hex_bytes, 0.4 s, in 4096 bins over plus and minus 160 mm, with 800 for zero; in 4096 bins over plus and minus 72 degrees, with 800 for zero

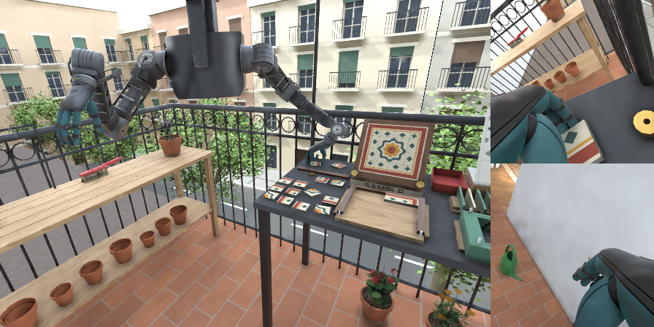R -460 159 693, 0 100 0, -8 0 -100, 96, tips 15 -12 123, 21 106 124, 4 106 125, -13 107 122. L 361 519 1275, 0 100 -1, 96 0 -28, 50, tips 15 -15 124, 24 -80 125, 7 -79 125, -10 -40 64. Base. Camera 533, -2 36 93, 100 6 0

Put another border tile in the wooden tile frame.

8008008008008008000008008008008008008008008008008008008007B67EF6D78018017EBA3F7F58568208037E78098007EC8148007F87C6800800800
